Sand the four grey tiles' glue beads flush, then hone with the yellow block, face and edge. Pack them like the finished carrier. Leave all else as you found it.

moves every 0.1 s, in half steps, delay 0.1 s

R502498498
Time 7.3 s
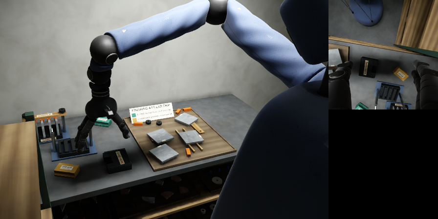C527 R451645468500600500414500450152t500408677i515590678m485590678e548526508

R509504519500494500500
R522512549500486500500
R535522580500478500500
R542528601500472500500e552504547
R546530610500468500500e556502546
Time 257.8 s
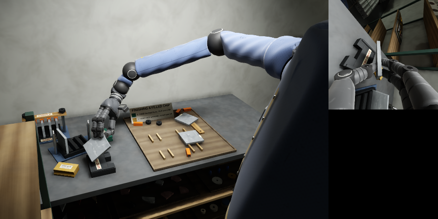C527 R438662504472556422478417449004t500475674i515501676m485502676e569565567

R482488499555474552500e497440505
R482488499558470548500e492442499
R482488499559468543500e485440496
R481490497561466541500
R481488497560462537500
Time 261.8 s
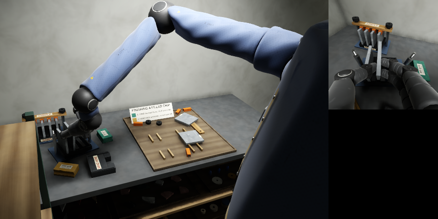C527 R409669515453563561579499562004t500475675i515501675m485501675e503540523

hold
hold
hold
R501494496
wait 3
R503504495498500502500m500484492e506520511
R507510495497500505500e516534524
R511508494e518534524
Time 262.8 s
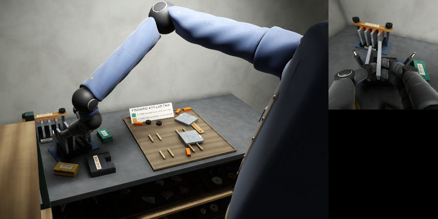C527 R409670514453564561579500561004t500475675i515501675m485501675e505543526

R511502492498500502500e513528518
R505500495495500497500
R498498500489500494500
R495496505484498490500
R493498509484498488500
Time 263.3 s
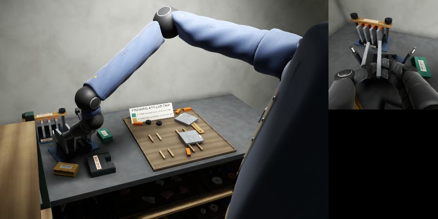C527 R410672514454569557579502561004t500475675i515501675m485501676e509544531

R493502505489498492500
R496508503
R500506498
hold
R499502496
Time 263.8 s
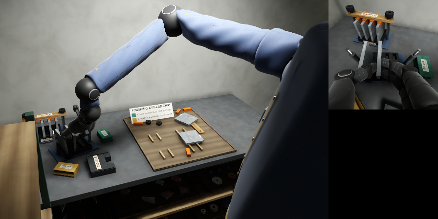C527 R409673516457574551579504562004t500475675i515501675m485501676e512545533

R499502496502500498500
hold
Rt500501500i500512505m500512505
Rt500501500i500521508m500521508
Rt500500499i500521507m500521507
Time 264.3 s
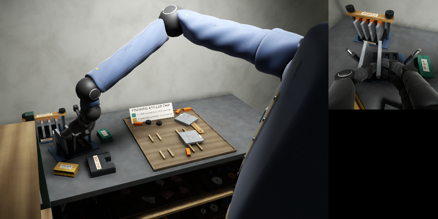C527 R409673516457575550578504562007t500475675i515505677m485505677e512545533

Rt500499500m500513504
Ri500498499m500498499
Ri500492498m500492498
Ri500491497m500491497
Ri500494498
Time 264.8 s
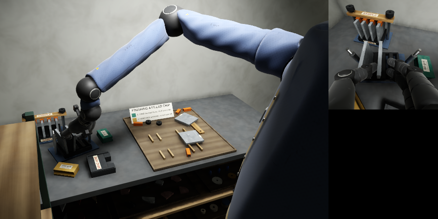C527 R409673516456575550578504562018t500475675i515516681m485516682e512545534

hold
hold
R508490487
R515476479
R518462475
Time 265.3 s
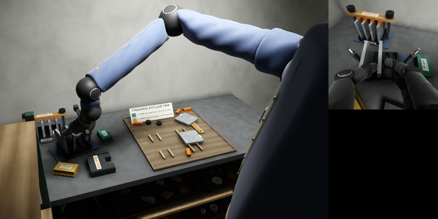C527 R410671514457575551578503562015t500474675i515512680m485512680e512543533

R517454477
R515450481
R512452486i500501499m500501499
R505464491i500502499
R503482493i500502499m500502499
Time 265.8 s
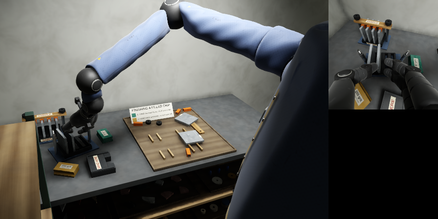C527 R414660510457575551578503562016t500474675i515513679m485513679e513536533

R501492496i500502499m500502499
hold
hold
hold
hold
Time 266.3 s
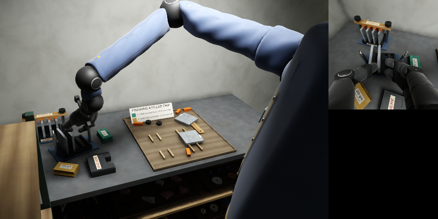C527 R414659510457575551579502562017t500474675i515514678m485514678e513536533

hold
hold
hold
hold
hold
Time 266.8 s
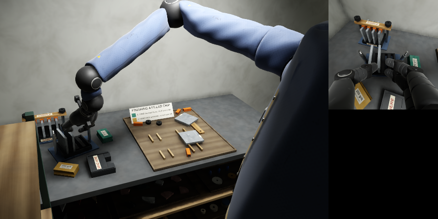C527 R414659510457575551579502562017t500474675i515514678m485514678e513536533

hold
hold
hold
hold
hold
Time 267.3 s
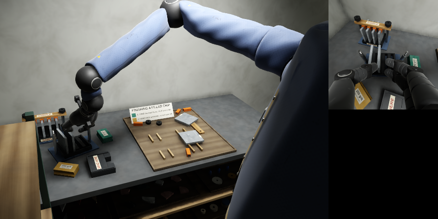C527 R414659510457575551579502562017t500474675i515514678m485514678e513536533

hold
R514502488481522505500t500499502i500511500m500511500
R529510477459546512500t500491502i500519500m500519500e527526528
R542516471446566517500t500482502i500526500m500526500e534536535
R547520466440580515500t500476500i500528500m500528500
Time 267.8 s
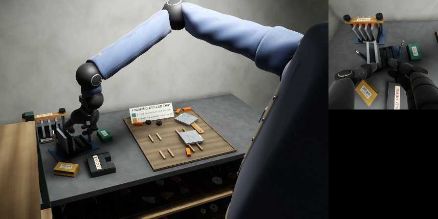C527 R419662506465584543592521533041t500467677i515530678m485530678e517540538

R549520464439590512500t500473500i500528500m500528500
R549522464440594507500t500473500i500528500m500528500
R551522464445598500500t500474500i500528500m500528500
R551524466450600494500t500480499i500523499m500523499e523550519
R545524465458598488500t500485499m500514499e509512509
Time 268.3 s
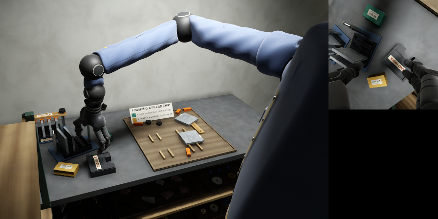C527 R435670496490599512570516430128t500425677i515575679m485575679e526554545

R540526469463592484500
R527534478476562488500
R517546489489526494500t500499500
R509534493498506498500t500501500
R503516495t500501500
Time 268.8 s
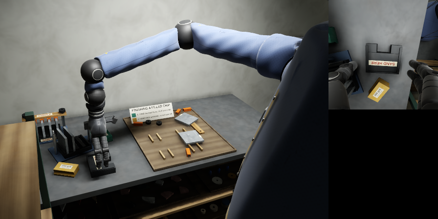C527 R440679492500600500540500408136t500420676i515578678m485578678e528561547

R501504496500500500500
Re475426486
Re475424486
Re475422484
Re475422484
Re475422484
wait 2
R502516498e495496497
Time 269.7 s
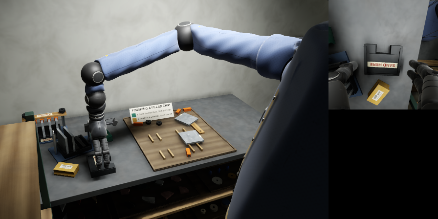C527 R440680492500600500540500408136t500420676i515578678m485578678e528561547

R502534500e491492493
R502540502e491502493
R502536502
R502534500
R502528498
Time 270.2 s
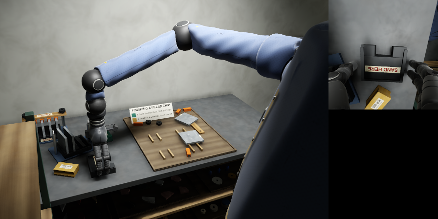C527 R440690492500600500540500408136t500420676i515578678m485578678e526563545

R502516498
hold
hold
hold
Rt500505500i500494500m500495500
hold
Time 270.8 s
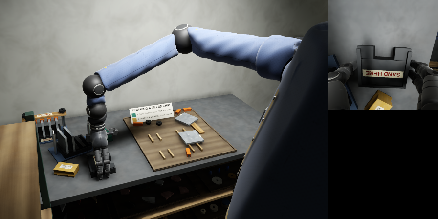C527 R441692492500600500540500408134t500421676i515577678m485577678e526564545

hold
Rt500502500i500494500m500495500
Rt500502500i500494500m500495500
Rt500502500i500494500m500495500
Rt500503500i500499500m500495500
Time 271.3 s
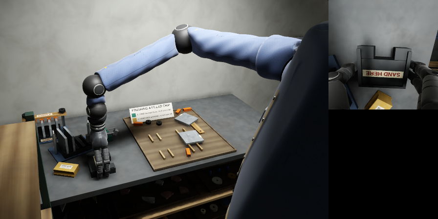C527 R441692492500600500540500408120t500427677i515569678m485570678e526564545

Rt500503500m500495500
Rt500504500m500500501
Rt500500501i500498500m500499500
Rt500512501i500488501m500489501
Rt500525501i500478501m500478501
Rt500535499i500471500m500471500
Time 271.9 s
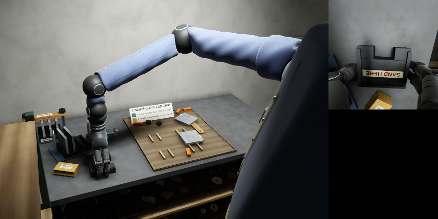C527 R441692492500600500540500408113t500431677i515567678m485567678e526564545

hold
Rt500535498i500471499m500471499
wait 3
R515498504500490500500
R530498510500480500500
R541498516502476498500
R545498517502476498500
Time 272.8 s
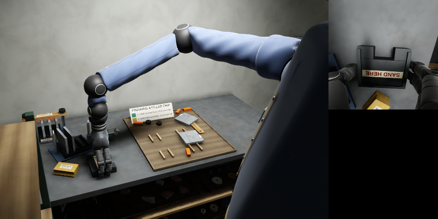C527 R443692493499600499547500412113t500431677i515567678m485567678e528563547

R536498513
R524498508
hold
hold
Rt500527500i500479500m500479500
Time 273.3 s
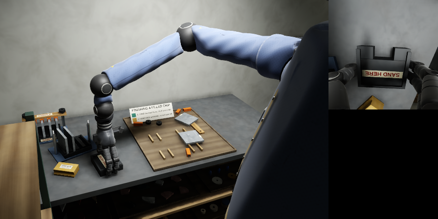C527 R447692495500600500554500416113t500430677i515566678m485566678e531563549

R506496501500498500500t500509501i500493501m500493501
Rt500499500i500501500m500501500
Rt500498500i500502500m500502500
Rt500497500i500503500m500503500
Rt500497500i500504500m500504500
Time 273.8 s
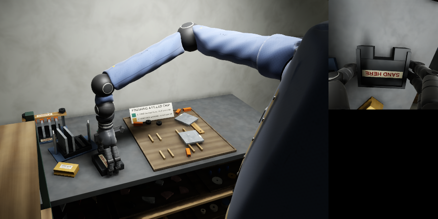C527 R448692496500600499555500416118t500428677i515568678m485569678e532563549

R502498498t500490500i500511500m500511500
Ri500511500m500511500
Rm500508500
hold
hold
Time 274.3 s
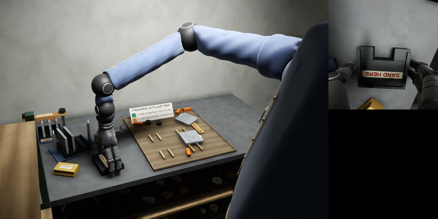C527 R448692496500600500555500416140t500417677i515580678m485581678e532563549

Rt500501500
hold
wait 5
R500492498
R500472498
R502452498
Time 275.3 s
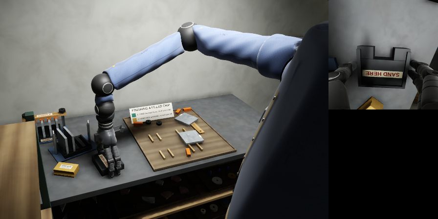C527 R448689496500600500555500416140t500418676i515581678m485581678e532561550

R501440496e503466504
R501444496
R500462498
hold
hold
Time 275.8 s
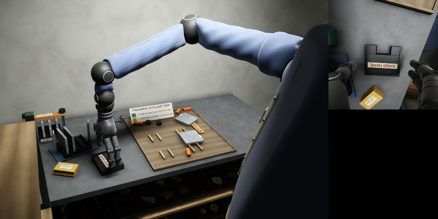C527 R448680496500600500555500416140t500418676i515581678m485581678e533555551

hold
hold
hold
R532492513502502498500t500508500i500491500m500492500
R566488534502504498500t500512500i500487500m500488500
R593482550502506498500i500487500m500488500
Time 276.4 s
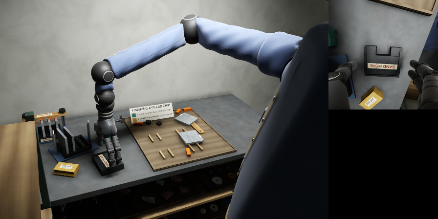C527 R455679500501600500553500415126t500425677i515573678m485574678e539554554

R606480556501506496500t500507500i500487500m500488500
R610482558503506493500t500504500i500487500m500488500e592484542
R608482556503506493500t500504500i500487500m500488500e595480540
R608480556503506493500t500506500i500494500m500489500e599484535
R610482558503506493500t500508500i500495500m500495500e604490532
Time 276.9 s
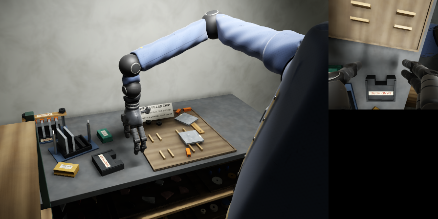C527 R481674514504600502549500413102t500433677i515556678m485558678e566550566

R611482560503506493500t500510500m500496500e610492529
R611480560503508493500t500509500e613494525
R611480560503508493500t500505500i500493500m500493500e612494519
R609480560503506493500t500499500i500499500m500499500e611494513
R608480558503506493500t500502500i500497500m500497500e615498508
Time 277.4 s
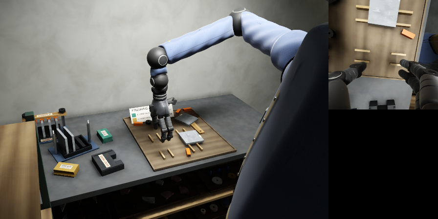C527 R514669533509600504543500410084t500444677i515550678m485551678e598547572

R610484558503506493500i500502500m500502500e616506502
R608486558505506493500e613504499
R601492553505506493500e607506495
R568512534e562502494
R533532515502502498500e518494497
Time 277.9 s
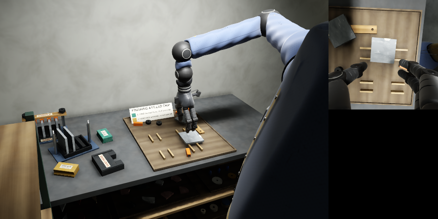C527 R541668548513599506538501408083t500446677i515552678m485552678e626548572

R509526505
R502512500
R502504498
hold
hold
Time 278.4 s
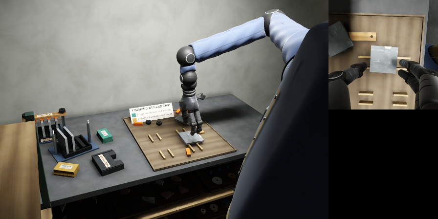C527 R542673549514599507538501407083t500446677i515552678m485552678e625547572

hold
hold
hold
hold
hold
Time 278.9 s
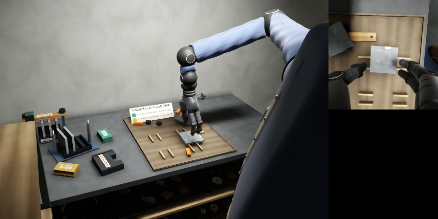C527 R542673549513599507538501407083t500446677i515552678m485552678e625547572

hold
R500496498
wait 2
R502498498
R506510499497500505500
R512532500492502515500
R517542503491504520500
R517540503493502517500
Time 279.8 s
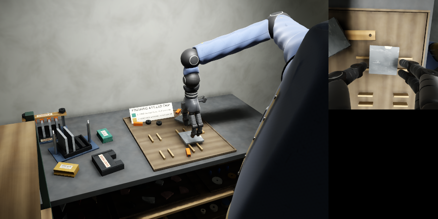C527 R544679549506600502537500407083t500446677i515552678m485552678e635551571

R510532500496502513500
R504526497
R500516498
R500506498
hold
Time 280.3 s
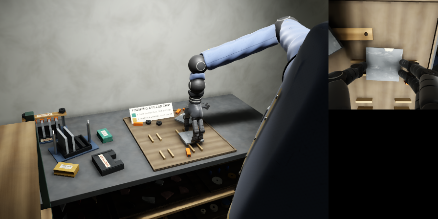C527 R545685550501600499536499407084t500446677i515552677m485552678e640554570

R502504498i500501501
hold
Rt500508500i500491501m500491501
R502502498t500512500i500488500m500488500
Rt500512500
R502502498502500502500t500505500i500494500m500494500
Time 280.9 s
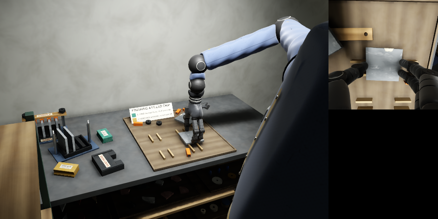C527 R545684550500600499536499407072t500454677i515549678m485549678e640554570

Rt500508498i500491499m500492499
Rt500520495i500482497m500482497
Rt500530492i500474496m500474496
hold
hold
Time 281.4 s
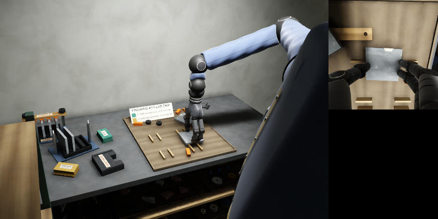C527 R545684550500600499536499407071t500455676i515549678m485549678e641554569

hold
R500486498
R500470498
R499456496
R497452494
R488454488500498500500
